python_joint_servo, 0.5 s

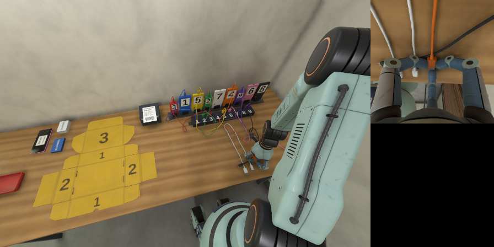R joints 39 36 129 -5 16 84, 212 -235 781, -17 -1 -98, -45 -89 9, 16, tips 0 -17 131, 13 8 131, -13 8 132. Torso joints 270. Base. Camera 44 193 1509, 56 -14 -82, -24 -97 0
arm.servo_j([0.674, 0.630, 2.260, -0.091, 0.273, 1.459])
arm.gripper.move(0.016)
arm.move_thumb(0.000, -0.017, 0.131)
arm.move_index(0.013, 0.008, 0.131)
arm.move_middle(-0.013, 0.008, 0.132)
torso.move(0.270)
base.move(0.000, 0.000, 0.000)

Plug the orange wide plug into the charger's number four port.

arm.servo_j([0.692, 0.617, 2.290, -0.114, 0.255, 1.466])
arm.gripper.move(0.019)
arm.move_thumb(0.000, -0.021, 0.132)
arm.move_index(0.017, 0.010, 0.132)
arm.move_middle(-0.016, 0.010, 0.132)
